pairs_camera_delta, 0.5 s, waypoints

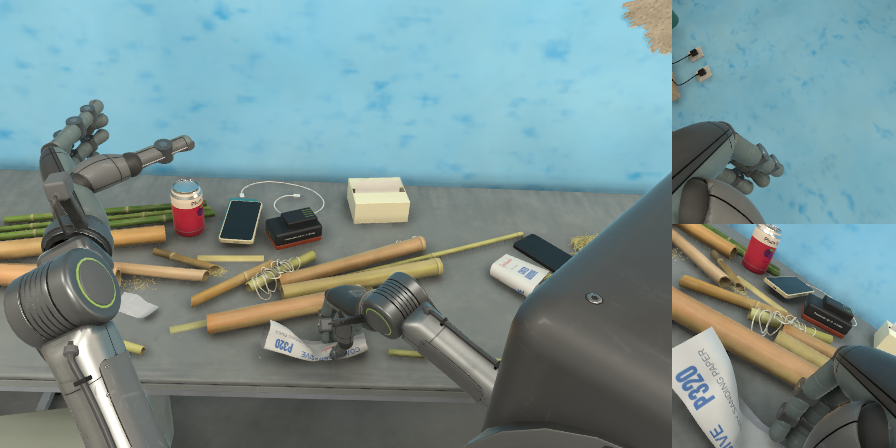R -6 212 1135, -20 77 61, -29 -64 71, 20, tips 19 38 147, 25 76 149, 5 77 149, -15 75 145, -33 78 130. L -234 -110 750, 51 -59 63, 86 33 -39, 114, tips 18 13 147, 25 -124 148, 5 -124 149, -15 -125 145, -33 -123 122. Camera 1641, 5 -82 -57

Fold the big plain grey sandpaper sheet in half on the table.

R: position x=+10 y=-23 z=-19 rotation rx=-8.7 ry=+2.5 rz=-1.5 grip=+14 thumb thumb_x=-1 thumb_y=-9 thumb_z=+1 index index_x=+0 index_y=+6 index_z=+0 middle middle_x=-1 middle_y=+5 middle_z=+0 ring ring_x=+0 ring_y=+7 ring_z=+0 little little_x=+0 little_y=+6 little_z=+0 | L: position x=+0 y=+0 z=+0 rotation rx=+0.1 ry=+0.0 rz=+0.1
